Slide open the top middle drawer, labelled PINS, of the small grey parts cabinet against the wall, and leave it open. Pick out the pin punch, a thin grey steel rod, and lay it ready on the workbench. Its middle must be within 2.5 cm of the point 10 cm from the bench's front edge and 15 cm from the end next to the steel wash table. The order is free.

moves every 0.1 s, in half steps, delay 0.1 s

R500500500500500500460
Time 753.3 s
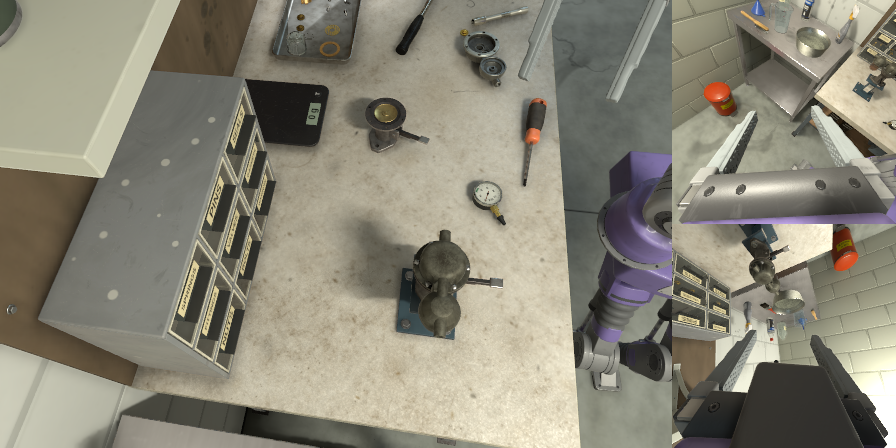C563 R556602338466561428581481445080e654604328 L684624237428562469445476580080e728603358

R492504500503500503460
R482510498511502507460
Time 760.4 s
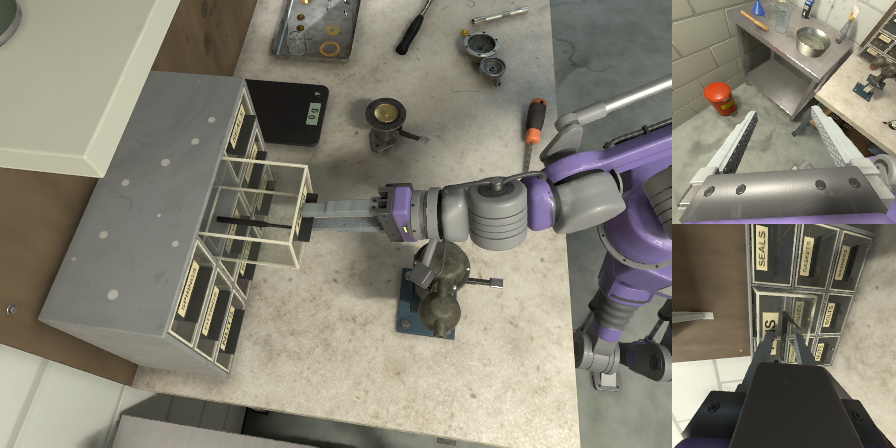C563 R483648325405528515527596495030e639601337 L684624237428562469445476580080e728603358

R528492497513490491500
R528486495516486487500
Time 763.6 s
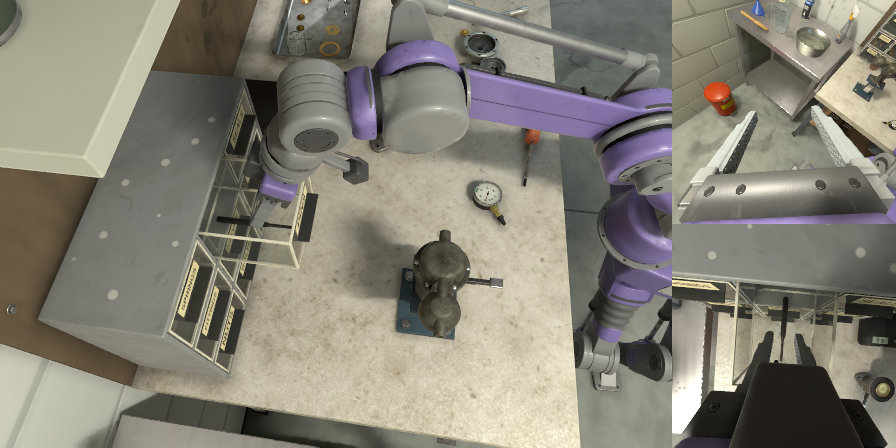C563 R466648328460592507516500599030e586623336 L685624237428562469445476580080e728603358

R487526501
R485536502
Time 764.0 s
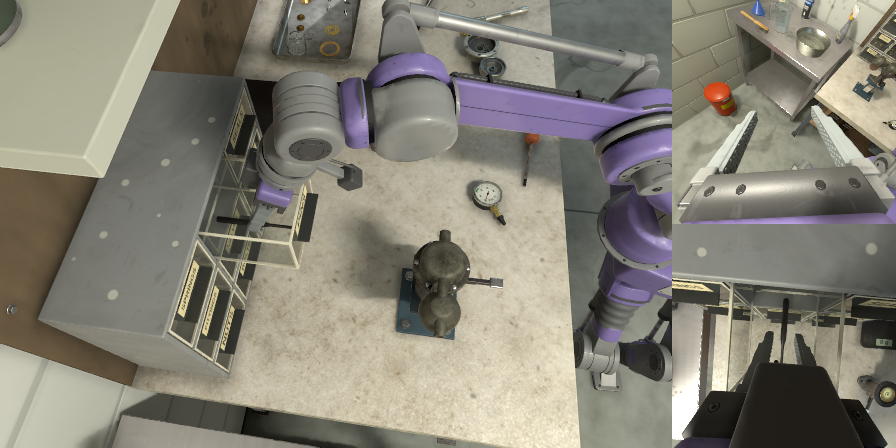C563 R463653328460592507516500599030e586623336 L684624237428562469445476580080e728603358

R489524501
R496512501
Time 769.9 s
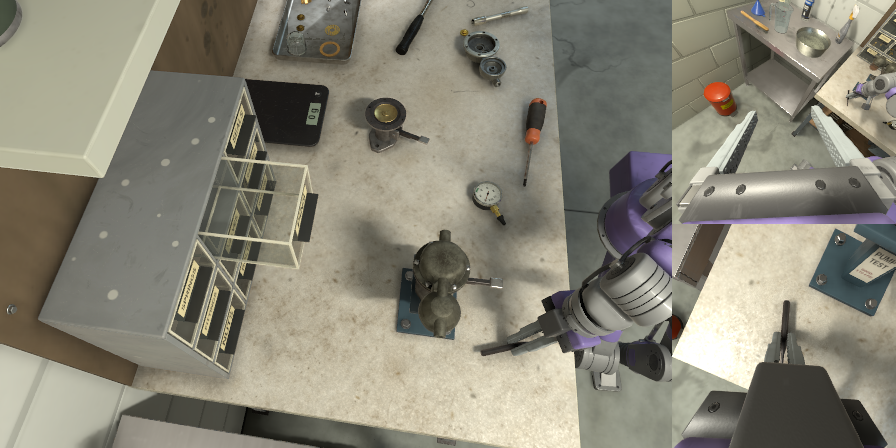C563 R564706292461592492480500598009e659602353 L684624237428562469445476580080e728603358

R500520500
R498518500
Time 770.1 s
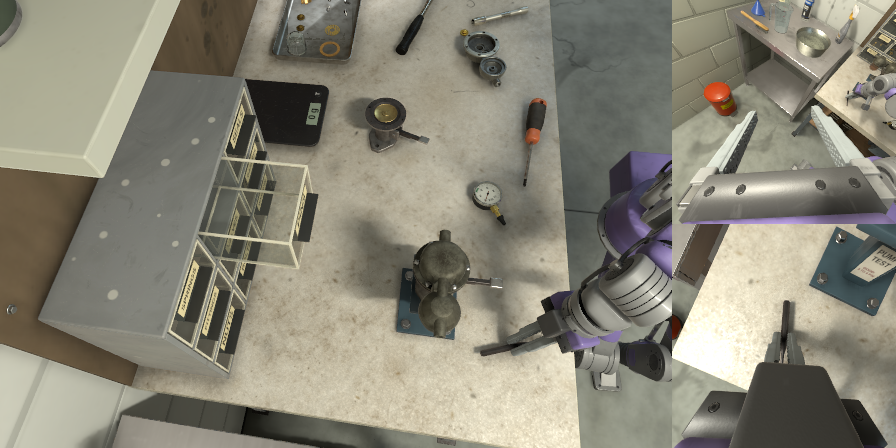C563 R564707292461592492480500598009e659602353 L684624237428562469445476580080e728603358

R499512498
R500506500
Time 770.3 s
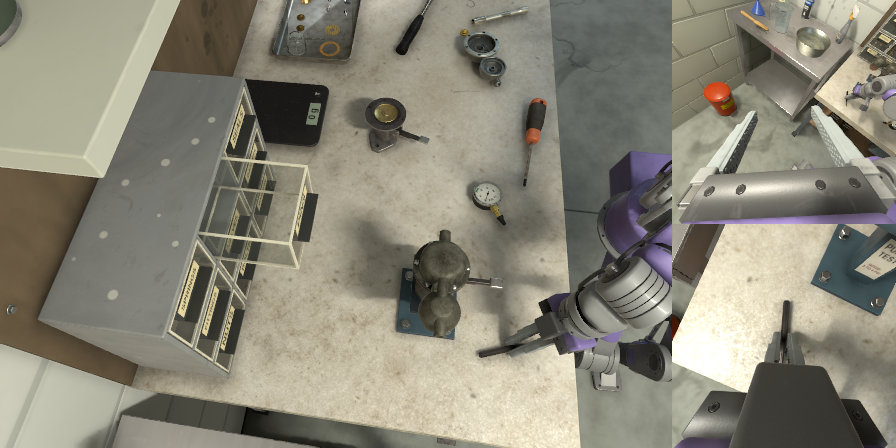C563 R563709292461592492480500598009e657602352 L684624237428562469445476580080e728603358

hold
hold
hold
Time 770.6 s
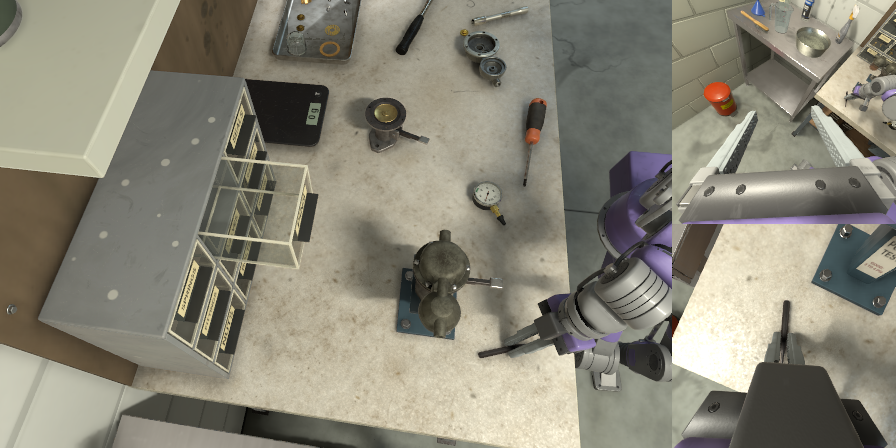C563 R564710292461592492480500598009e657601351 L684624237428562469445476580080e728603358

R500500500500500500526
hold
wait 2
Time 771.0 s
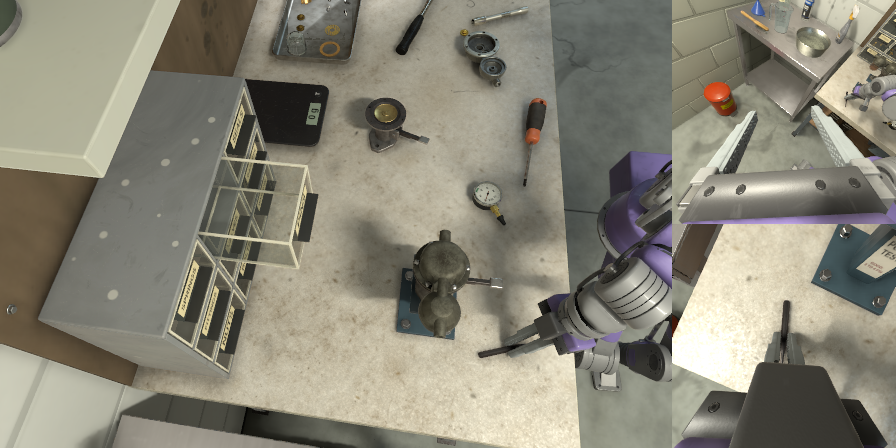C563 R564710292461592492480500598013e657601351 L684624237428562469445476580080e728603358

hold
hold
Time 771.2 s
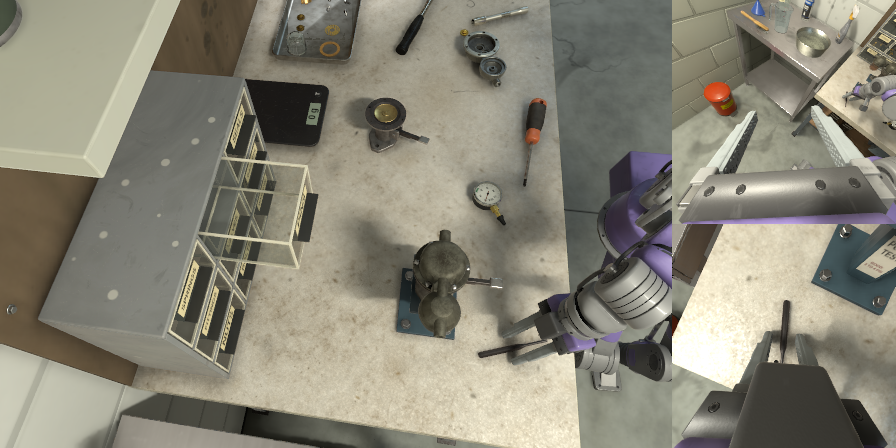C563 R564710292461592492480500598035e657601351 L684624237428562469445476580080e728603358

R500492498
R500480498
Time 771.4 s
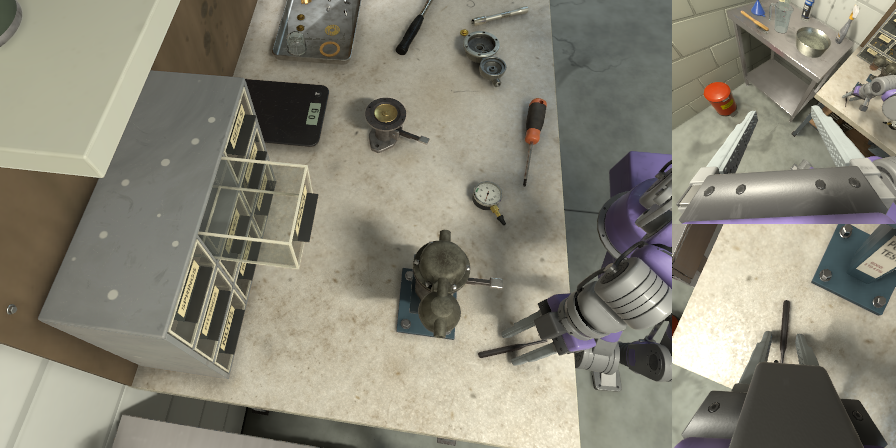C563 R564710292461592492480500598035e657601351 L684624237428562469445476580080e728603358

R500460494
R499440489
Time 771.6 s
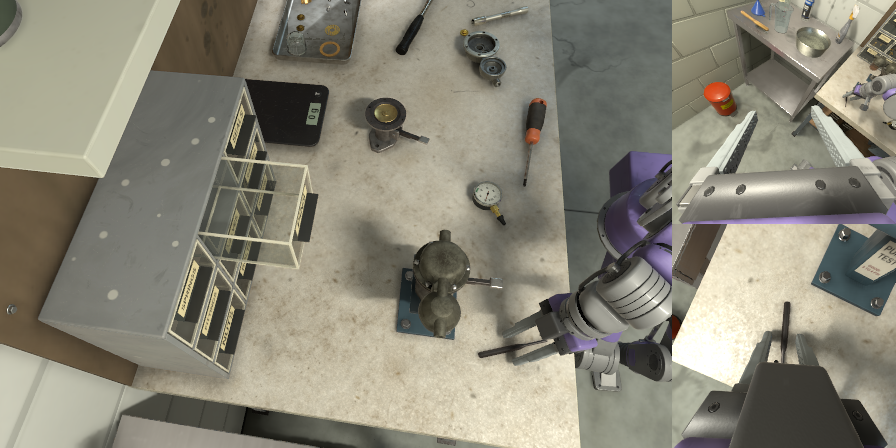C563 R564708292461592492480500598035e658602352 L684624237428562469445476580080e728603358

R498430485
R498428483
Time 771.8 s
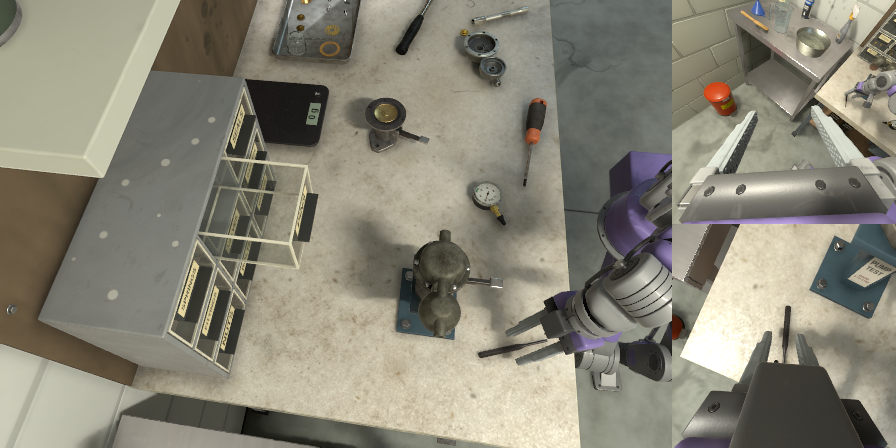C563 R563701291461592492480500598035e661602355 L684624237428562469445476580080e728603358

R498438483
R497456487
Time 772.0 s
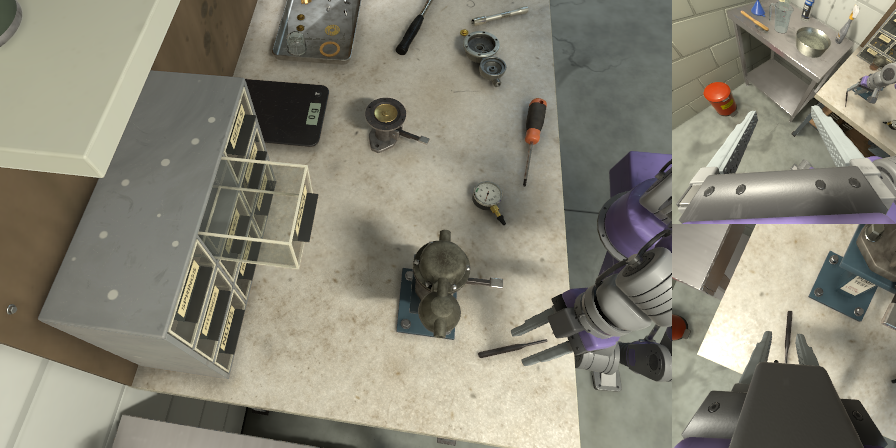C563 R563693289461592492480500598035e662603357 L684624237428562469445476580080e728603358

R498476493
hold
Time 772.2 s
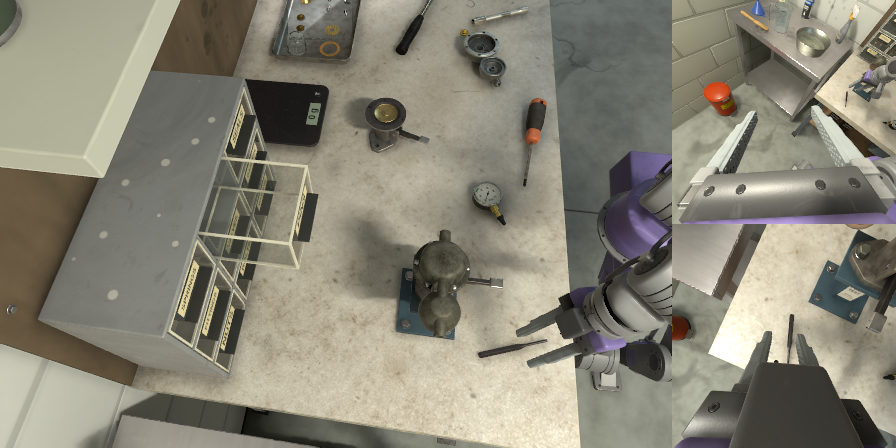C563 R563688287461592492480500598035e663603358 L684624237428562469445476580080e728603358

hold
R500500500
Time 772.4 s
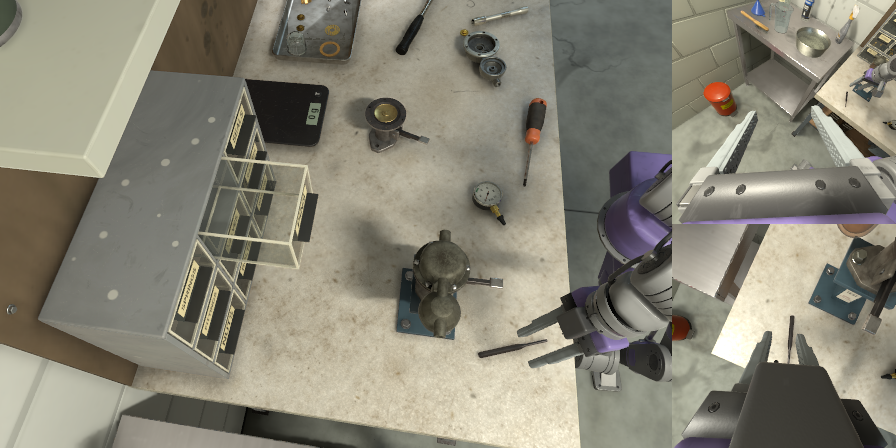C563 R563687287461592492480500598035e663603358 L684624237428562469445476580080e728603358

hold
hold
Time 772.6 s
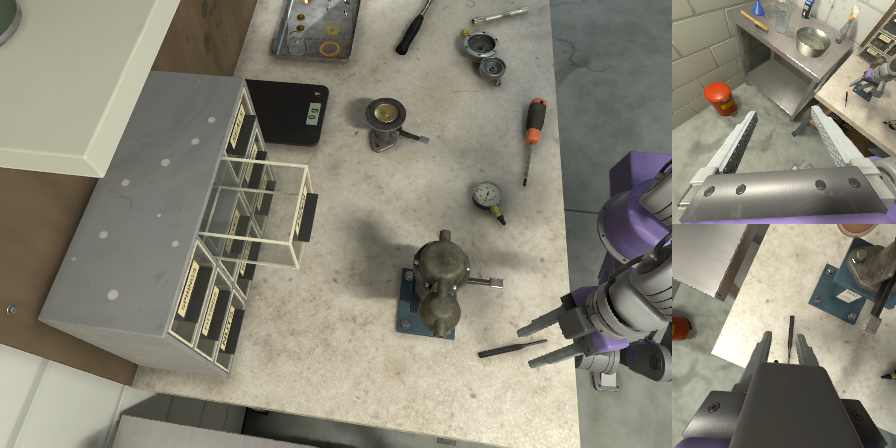C563 R563687287461592492480500598035e663603358 L684624237428562469445476580080e728603358

hold
hold
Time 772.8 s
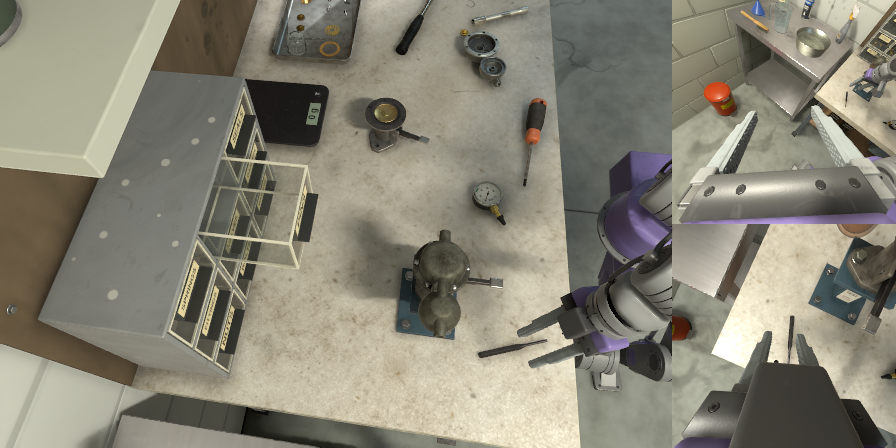C563 R563687287461592492480500598035e663603358 L684624237428562469445476580080e728603358

hold
hold
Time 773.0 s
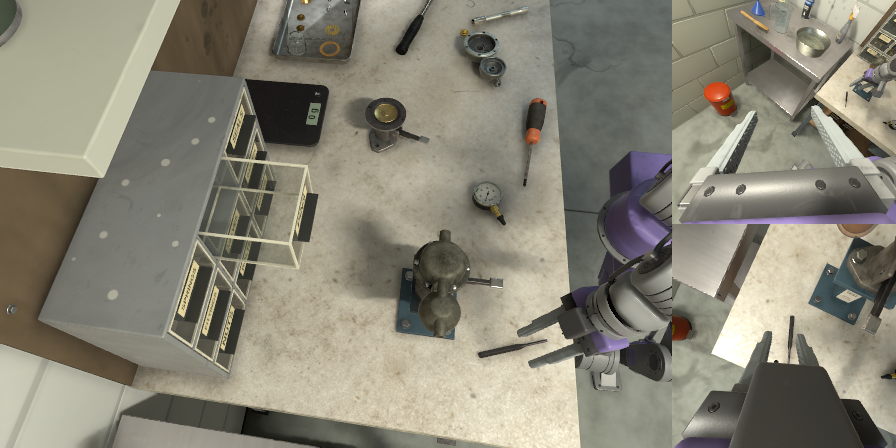C563 R563687287461592492480500598035e663603358 L684624237428562469445476580080e728603358

hold
hold
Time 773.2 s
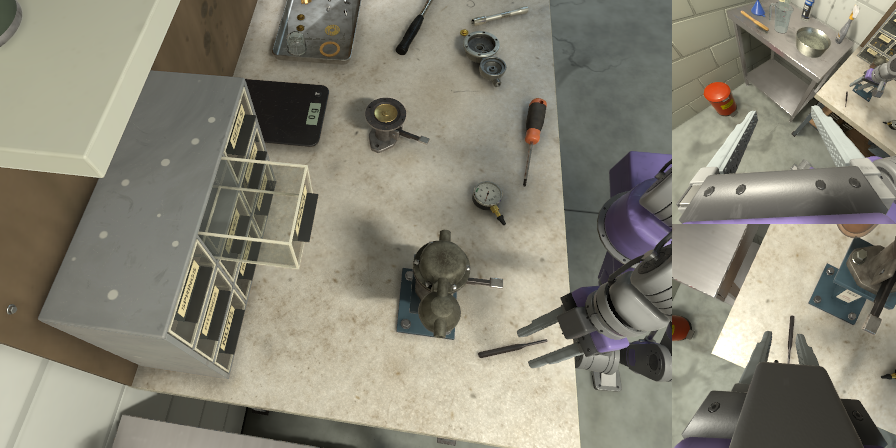C563 R563687287461592492480500598035e663603358 L684624237428562469445476580080e728603358

done
